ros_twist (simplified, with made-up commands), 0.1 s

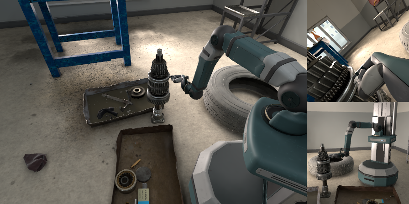R 606 -367 426, 99 1 -15, -1 -99 -11, 0, tips 21 44 80, 16 53 126, 6 44 75. Camera 267 544 1083, 33 -66 -67, -89 -46 1

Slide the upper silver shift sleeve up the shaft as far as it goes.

twist: {linear: {x: -0.003, y: 0.001, z: 0.035}, angular: {x: 0.00, y: 0.00, z: 0.00}}
gripper: {position: 0.000}
thumb: {thumb_x: 0.000, thumb_y: 0.000, thumb_z: 0.000}
index: {index_x: 0.000, index_y: 0.000, index_z: 0.000}
middle: {middle_x: 0.000, middle_y: 0.000, middle_z: 0.000}
